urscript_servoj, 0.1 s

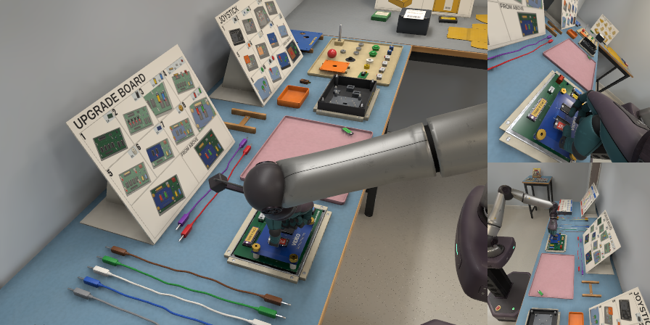R joints -70 49 -51 81 3 81 114, 484 218 47, 0 0 -100, 0 -100 0, 9, tips 17 30 107, 18 64 108, 6 44 71, -10 41 63, -21 40 57. Torso joints 596. Base. Camera 276 859 693, 33 -75 -57, -92 -39 -3
servoj([-1.2176, 0.8555, -0.8918, 1.4058, 0.0520, 1.4217, 1.9897])
rq_move(232)
set_thumb([0.017, 0.030, 0.107])
set_index([0.018, 0.064, 0.108])
set_middle([0.006, 0.044, 0.071])
set_ring([-0.010, 0.041, 0.063])
set_little([-0.021, 0.040, 0.057])
set_torso([0.596])
set_base([0.000, 0.000, 0.0000])

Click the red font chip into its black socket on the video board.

servoj([-1.2193, 0.8506, -0.8942, 1.4018, 0.0488, 1.4296, 1.9879])
rq_move(224)
set_thumb([0.017, 0.028, 0.107])
set_index([0.017, 0.065, 0.108])
set_middle([0.006, 0.043, 0.074])
set_ring([-0.010, 0.041, 0.065])
set_little([-0.021, 0.039, 0.059])
